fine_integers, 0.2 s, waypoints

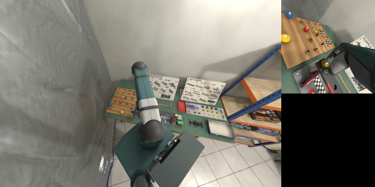R 386 -172 128, 1 -4 -100, 88 -47 3, 18, tips 16 23 124, 15 68 125, 7 45 64. Base. Camera -4 125 1053, 45 -38 -81, -65 -76 0
38586,-17230,12829,26622,15996,-162,1792,1575,2324,12444,1503,6759,12547,689,4473,6390,0,0,0

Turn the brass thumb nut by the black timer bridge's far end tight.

38318,-17392,12821,26692,15880,-165,1772,1491,2392,12445,1508,6917,12547,589,4273,7090,-20,0,-6
